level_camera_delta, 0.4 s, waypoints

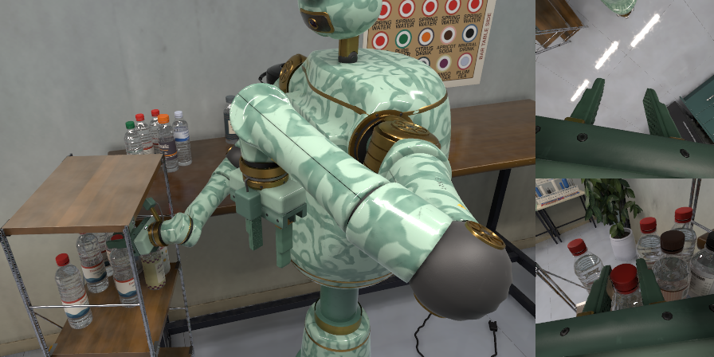R -428 697 976, -95 25 18, 18 -1 98, 29. L -9 410 541, 1 100 0, 68 -1 -73, 50. Base. Camera 1839, -1 47 88, 100 3 0

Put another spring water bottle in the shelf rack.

R414500503500500500490 L500500500 B500500500
